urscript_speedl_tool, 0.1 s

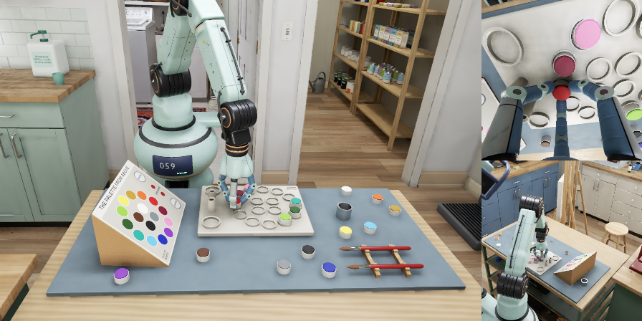R 1 542 816, 0 100 -1, 80 -1 -61, 26, tips 0 -21 146, 18 10 146, -18 10 146. Base. Camera 591, 1 45 89, 100 -3 0

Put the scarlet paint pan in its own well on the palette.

speedl(in_tool([0.000, 0.000, 0.000, 0.00, 0.00, 0.00]), a=5)
rq_move(212)
set_thumb([0.000, -0.040, 0.010])
set_index([0.050, 0.030, 0.010])
set_middle([-0.041, 0.030, 0.011])
set_base([0.000, 0.000, 0.00])
